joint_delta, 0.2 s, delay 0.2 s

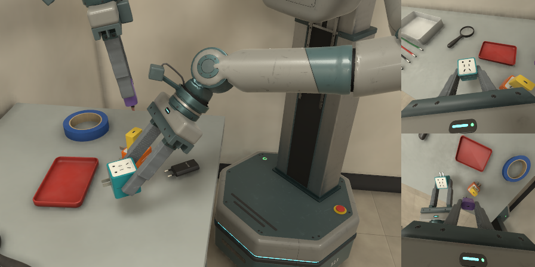R joints 96 -8 -91 41 -75 92 -103, 712 117 215, -11 13 -99, -47 -88 -6, 39. L joints 77 44 -91 99 -138 52 55, 784 219 87, 68 -17 -72, -26 -96 -2, 50. Torso joints 693. Camera 1036 767 588, -51 -65 -56, -79 61 0

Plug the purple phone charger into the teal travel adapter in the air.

R500499500499500500499490 L526541484682522591503490
